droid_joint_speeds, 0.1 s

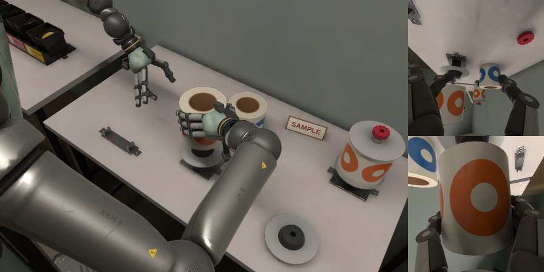R joints 35 35 -47 91 -57 10 -60, 513 5 1033, 3 88 -47, -100 3 -1, 119, tips 0 -69 146, 23 67 147, 0 68 147, -23 68 147. L joints 44 73 -80 110 -26 -2 -35, 478 249 958, 35 -53 -77, 83 55 0, 84, tips 0 52 145, 23 -101 131, 0 -50 146, -23 -102 129. Torso joints 915. Base. Camera 216 -582 1682, 30 59 -75, 90 -45 0

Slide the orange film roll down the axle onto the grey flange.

[-0.04, -0.07, -0.12, -0.24, 0.10, 0.05, -0.26, 0.18, 0.000, 0.000, 0.000, 0.000, 0.000, 0.000, 0.000, 0.000, 0.000, 0.000, 0.000, 0.000, 0.00, 0.00, 0.00, 0.00, 0.00, 0.00, 0.00, 0.33, 0.000, 0.000, 0.000, 0.000, 0.000, 0.000, 0.000, 0.000, 0.000, 0.000, 0.000, 0.000, 0.000, 0.000, 0.000, 0.00]
